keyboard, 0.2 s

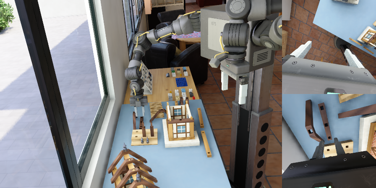R -90 878 1571, 0 100 -1, 100 0 -4, 34. L 283 439 879, 0 100 0, -21 0 98, 110. Base. Camera 978, -4 42 91, 100 10 0

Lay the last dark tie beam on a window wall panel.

R> f20
